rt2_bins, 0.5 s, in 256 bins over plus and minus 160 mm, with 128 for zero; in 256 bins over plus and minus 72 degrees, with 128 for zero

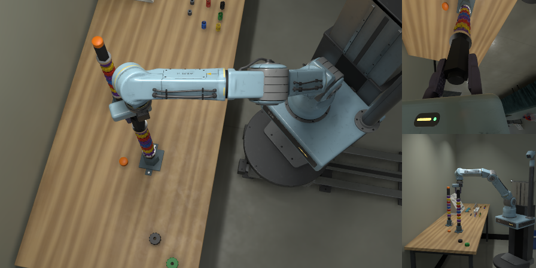R 612 -184 1124, 0 0 -100, -95 31 0, 35. Base. Camera 760 268 2211, -21 -27 -94, -80 60 1

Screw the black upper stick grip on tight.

0 135 136 128 129 129 52 87 128 128 128
